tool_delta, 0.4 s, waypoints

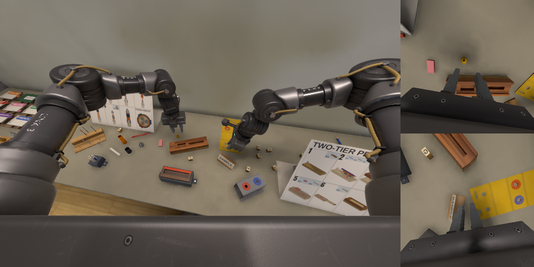R 143 561 336, -23 96 15, 28 -8 96, 14. L -123 575 442, 5 100 1, 100 -5 4, 36. Base. Head 0 54. Camera 659, 0 81 59, 100 0 0

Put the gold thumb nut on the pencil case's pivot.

R500500500 L510490519505500475500 B500500500 E500500
